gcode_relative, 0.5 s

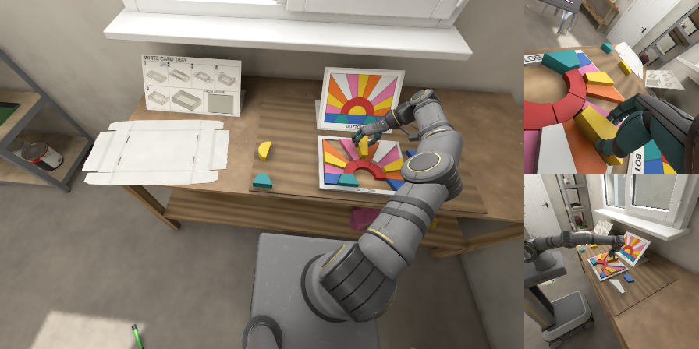R 545 -154 62, 1 -1 -100, 1 100 -1, 30, tips 12 17 104, 18 58 106, 4 61 105. Base. Camera 7 165 691, 51 5 -86, 10 -100 0

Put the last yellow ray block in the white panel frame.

G91 G1 X-1.1 Y0.1 Z-11.2 A0.0 B0.0 C0.0 S15.6
M100 (thumb) 1.2 0.2 0.5
